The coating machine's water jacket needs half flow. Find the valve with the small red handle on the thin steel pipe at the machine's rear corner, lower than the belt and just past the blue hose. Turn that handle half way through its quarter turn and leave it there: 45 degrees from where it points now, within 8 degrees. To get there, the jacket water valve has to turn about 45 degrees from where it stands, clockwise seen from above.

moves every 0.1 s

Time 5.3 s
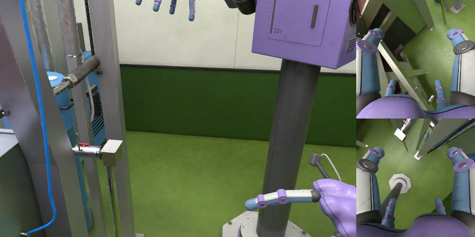C526 R484536557473596491524516596195t500390679i609500679m500609679r391500679 L554634369427568511514499599195t500610679i610500679m500390679r390500679

hold
Rt500509504i495500502m500495502r505500502
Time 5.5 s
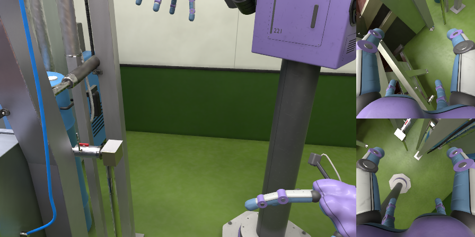C526 R484536557473596491524516596195t500391679i609500679m500609679r391500679 L554634369427568511514499599195t500610679i610500679m500390679r390500679

Rt500544512i477502509m500477509r523501509
Rt500582508i450504512m499450512r550502512
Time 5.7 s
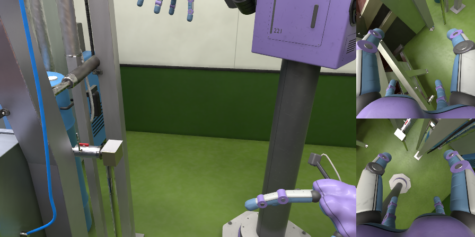C526 R484536557473596491524516596157t500420689i596501685m500596685r404500685 L554634369427568511514499599195t500610679i610500679m500390679r390500679

Rt500606487i440505509m499441509r559503509
Rt500589472i446503502m499446502r554503502
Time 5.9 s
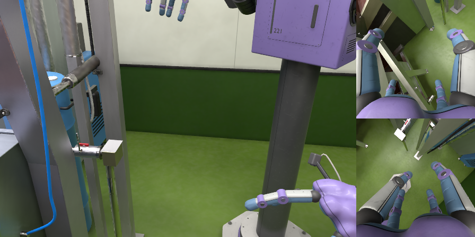C526 R484536557473596491524516596046t500492682i557505692m499557692r443502692 L554634369427568511514499599195t500610679i610500679m500390679r390500679

Rt500550476i469502499m500469499r531502499
Ri491501499m500491500r509501500
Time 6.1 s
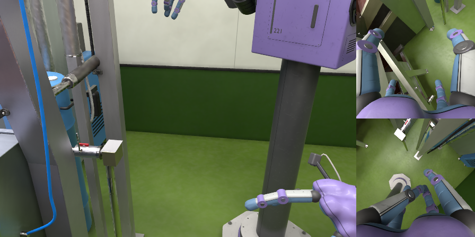C526 R484536557473596491524516596000t500522665i538505690m499538690r462504690 L554634369427568511514499599195t500610679i610500679m500390679r390500679

Rt500506495i499500499m500499499r501500499
Rt500496503i494498490m500494490r507498490
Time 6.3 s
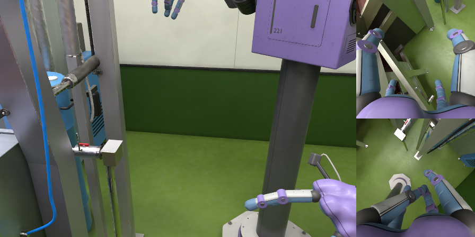C526 R484536557473596491524516596000t500525663i537505690m499537690r463504690 L554634369427568511514499599195t500610679i610500679m500390679r390500679

Rt500489508i491496469m501490469r510497469
Rt500484511i498495449m501498449r502497449
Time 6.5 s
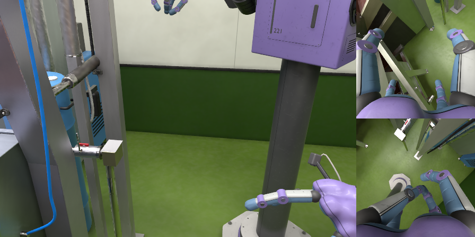C526 R484536557473596491524516596000t500523665i525502668m499533674r475501669 L554634369427568511514499599195t500610679i610500679m500390679r390500679

Rt500478513i506497456m501501457r494498455
Rt500479513m501498470r491499475
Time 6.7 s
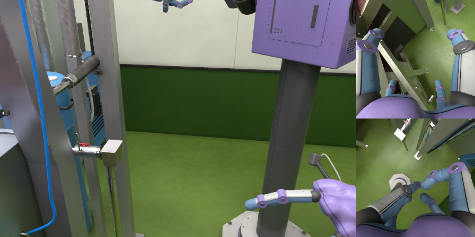C526 R484536557473596491524516596006t500505677i530500637m500530640r470500637 L554634369427568511514499599195t500610679i610500679m500390679r390500679

Ri506500496m500504489r495500495
Rt500498501i503500497m500503494r497500497
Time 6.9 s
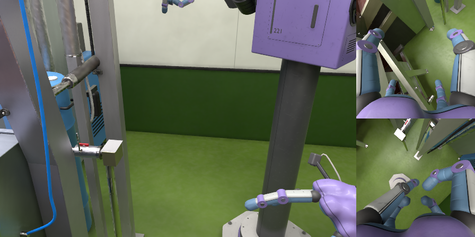C526 R484536557473596491524516596013t500501678i534500635m500533635r467500635 L554634369427568511514499599195t500610679i610500679m500390679r390500679

hold
R498506495499499499500
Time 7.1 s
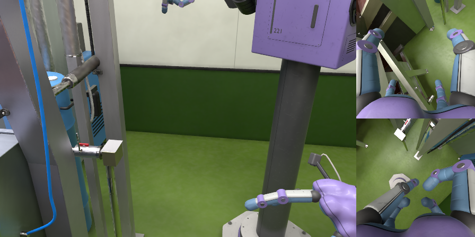C526 R484536556473596491524516596014t500500679i534500632m500534632r466500632 L554634369427568511514499599195t500610679i610500679m500390679r390500679

R495516487498497497500m500501500
R492526478496494496500
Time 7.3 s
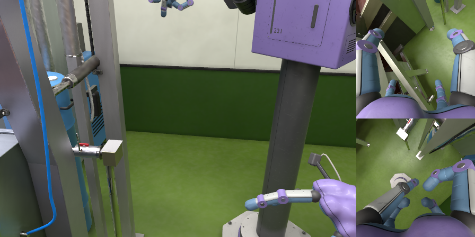C526 R483541553476596488521517596014t500500679i534500632m500534632r466500632 L554634369428568511514499599195t500610679i610500679m500390679r390500679

R491533472495492495500
R491537470494492494500
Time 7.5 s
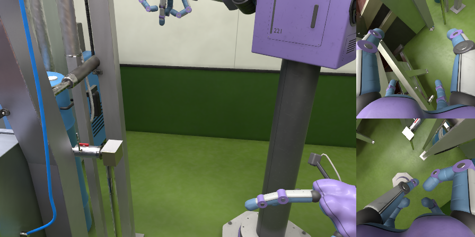C526 R481548546481597483516520597015t500500679i534500632m500534632r466500632 L554634369428568511514499599195t500610679i610500679m500390679r390500679

R491537472494493494500
R491535473494493495500
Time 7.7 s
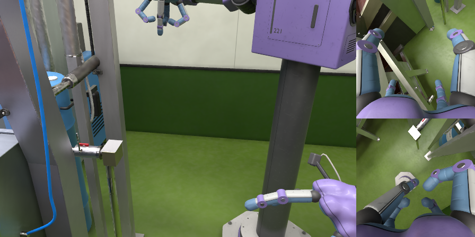C526 R480556541486597479512523597015t500500679i534500632m500534632r466500632 L554634369428568511514499599195t500610679i610500679m500390679r390500679

R492534475493493496500
R492534476493493496500
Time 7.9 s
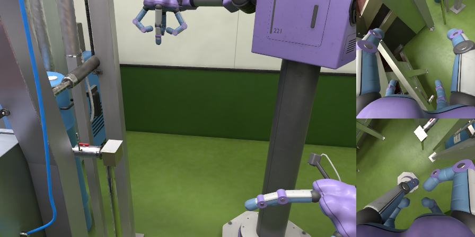C526 R478564535491596474508527596015t500500679i534500632m500534632r466500632 L554634369428568511514499599195t500610679i610500679m500390679r390500679

R491537476493493496500
R490542474491493496500
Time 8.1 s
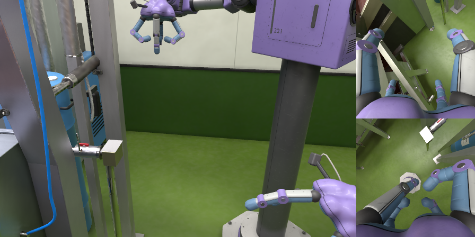C526 R476572530496595468504532595015t500500679i534500632m500534632r466500632 L554634369428568511514499599195t500610679i610500679m500390679r390500679

R490546475490493495500
R490547478490492496500
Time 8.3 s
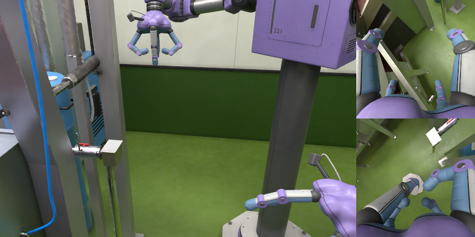C526 R475582525501592462500538592015t500500679i534500632m500534632r466500632 L554633369427568511514499599195t500610679i610500679m500390679r390500679

R490547479488492496500
R491548481487493497500
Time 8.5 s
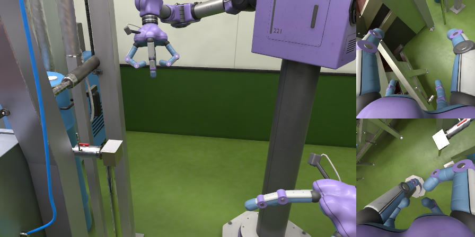C526 R473592520507589454496546589015t500500679i534500632m500534632r466500632 L554634369428568511514499599195t500610679i610500679m500390679r390500679

R492547486486494498500
R492545489485495498500
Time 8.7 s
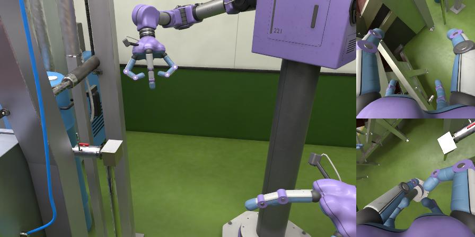C526 R472602517511584446493555583015t500500679i534500632m500534632r466500632 L554634369427568511514499599195t500610679i610500679m500390679r390500679

R492543492484496498500
R493543495482497499500
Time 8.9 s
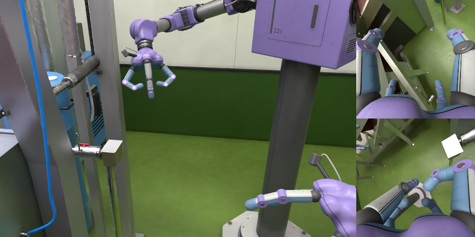C526 R471611516514576437492564576015t500500679i534500632m500534632r466500632 L554634369427568511514499599195t500610679i610500679m500390679r390500679

R493544498481499500500
R494542503481502501500
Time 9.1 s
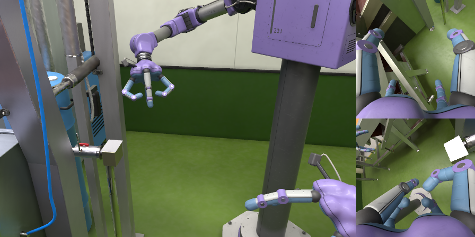C526 R469620515515567427492574566015t500500679i534500632m500534632r466500632 L554634369427568511514499599195t500610679i610500679m500390679r390500679

R495537506481504502500
R496532509482507503500
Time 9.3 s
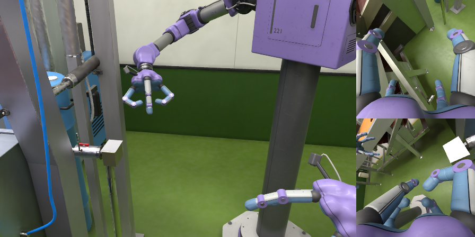C526 R468627516511556418493583556015t500500679i534500632m500534632r466500632 L554634369427568511514499599195t500610679i610500679m500390679r390500679

R496528510484510504500
R496525511486512505500
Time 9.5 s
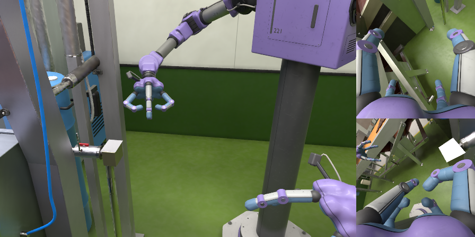C526 R467633518503547412494588547015t500500679i534500632m500534632r466500632 L554634369427568511514499599195t500610679i610500679m500390679r390500679

R496521511488514506500
R495518510491516507500
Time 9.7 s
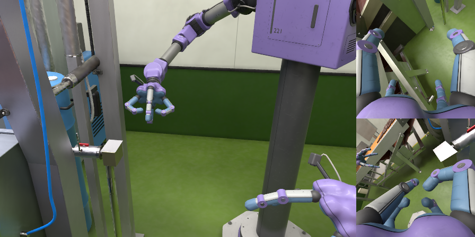C526 R466637520492539408495592540015t500500679i534500632m500534632r466500632 L554634369427568511514499599195t500610679i610500679m500390679r390500679

R495515508494517507500
R496512505497518506500
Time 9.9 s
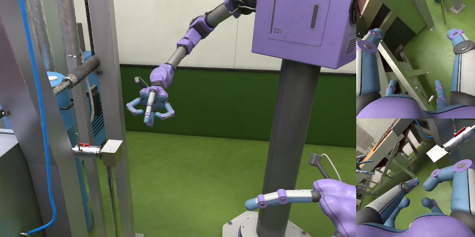C526 R464640522478535409495593537015t500500679i534500632m500534632r466500632 L554634369427568511514499599195t500610679i610500679m500390679r390500679

R497509503500517505500
R498504502501513504500
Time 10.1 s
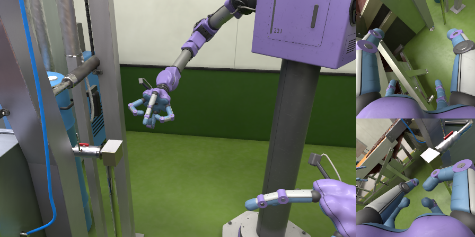C526 R463641523467534412496593538015t500500679i534500632m500534632r466500632 L554634369427568511514499599195t500610679i610500679m500390679r390500679

R498501501501508502500
R498500500501506501500
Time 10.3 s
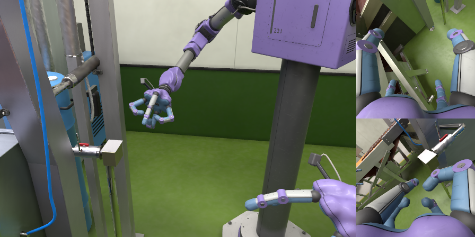C526 R463642523462535414497592539015t500500679i534500632m500534632r466500632 L554634369427568511514499599195t500610679i610500679m500390679r390500679

R499499499501506502500
R500501499502505502500
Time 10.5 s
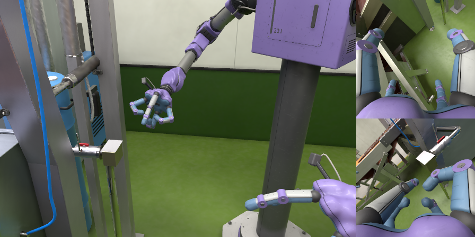C526 R462641523458535416497592540015t500500679i534500632m500534632r466500632 L554634369427568511514499599195t500610679i610500679m500390679r390500679

R500502500502505501500
R497500499502508501500
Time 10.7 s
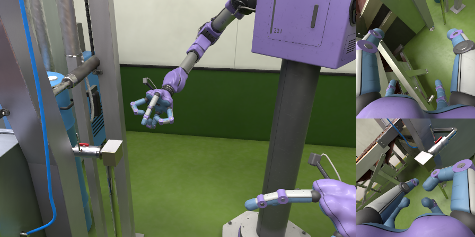C526 R462642523454535419498591541015t500500679i534500632m500534632r466500632 L554634369427568511514499599195t500610679i610500679m500390679r390500679

R494498498504512501500
R491496498507516501500
